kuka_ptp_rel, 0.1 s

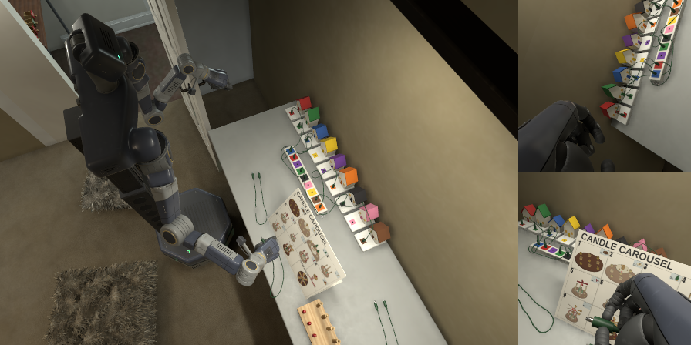R joints 96 38 -50 60 74 -88 -53, 341 -501 281, -3 45 -89, 99 10 2, 1, tips 18 34 106, 19 57 107, 6 44 65, -10 42 58, -22 41 53. L joints 39 4 -35 127 8 -89 -37, 422 220 409, 17 30 -94, -87 50 0, 11, tips 17 -28 106, 18 -65 108, 6 -43 75, -10 -40 66, -22 -39 60. Torso joints 835. Base. Camera 235 -826 1607, 14 42 -89, 93 -37 -3

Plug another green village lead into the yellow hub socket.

R: PTP_REL {A1 0.78, A2 0.92, A3 1.48, A4 3.87, A5 0.95, A6 -2.58, A7 2.75}
R: GRIP(0.0)
R: SET_ring({ring_x 0.0, ring_y 0.1, ring_z -1.1})
L: PTP_REL {A1 -0.04, A2 0.05, A3 -0.04, A4 -0.04, A5 -0.04, A6 0.00, A7 0.07}
L: GRIP(11.1)
